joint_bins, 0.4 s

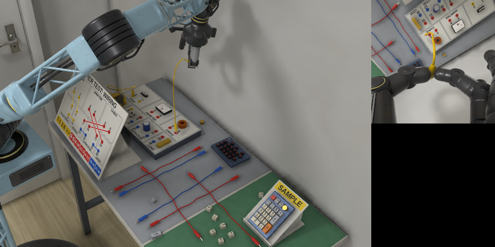R joints 52 50 70 84 -37 79 -33, 756 -107 396, -6 16 -99, 62 78 9, 3, tips 0 -16 158, 30 94 177, 0 11 161, -30 94 177. Torso joints 580. Base. Camera -204 -1207 1358, 49 58 -65, 76 -64 1

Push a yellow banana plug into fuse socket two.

128 142 128 122 145 131 132 0 128 127 129 128 128 128 128 129 129 128 128 128 128 128 128 128
